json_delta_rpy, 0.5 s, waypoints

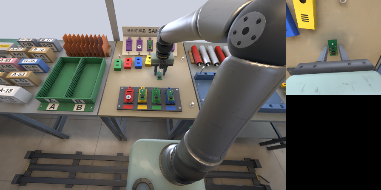R 473 80 19, 0 0 -100, 6 -100 0, 37. Camera 2 153 512, 54 3 -84, 5 -100 0

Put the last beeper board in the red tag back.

{"arm": {"position": {"x": -0.1, "y": -0.1, "z": -8.8}, "rotation": {"roll": -0.1, "pitch": -0.1, "yaw": 0.5}, "grip": 0.23}}
